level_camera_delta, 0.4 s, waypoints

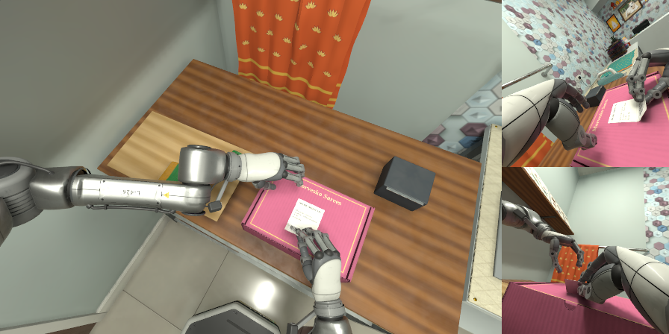R 104 622 112, -29 46 84, 24 -81 53, 0, tips 17 43 134, 24 57 135, 6 55 135, -12 52 130. L 64 576 233, 47 88 5, -88 47 -10, 54, tips 13 -16 134, 25 -85 135, 6 -86 135, -11 -86 131. Base. Camera 729, -3 90 44, 100 4 0

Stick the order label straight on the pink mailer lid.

R500500500500500500500t500500500i500500500m500500500r500500501 L530500470500500500499t500500500i500500500m500500500r500500500 B500500500
